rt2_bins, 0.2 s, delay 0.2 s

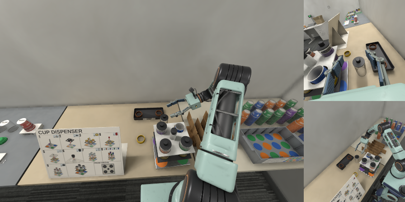R 516 -29 190, -8 90 -43, 100 9 0, 82. Base. Camera 2 131 774, 72 -4 -69, -6 -100 0

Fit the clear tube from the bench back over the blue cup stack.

0 128 130 125 128 128 129 104 128 128 128
